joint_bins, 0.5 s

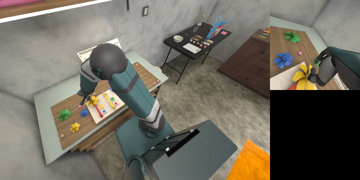R joints -34 26 120 -3 0, 487 307 105, 0 0 -100, 83 56 0, 10, tips 18 29 107, 18 65 108, 6 43 72. Torso joints 613. Base. Camera 1 138 752, 48 -27 -84, -49 -87 0

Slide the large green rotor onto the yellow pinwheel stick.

102 172 75 137 127 26 128 128 128 128 128 128 128 128 129 128 128 128 128
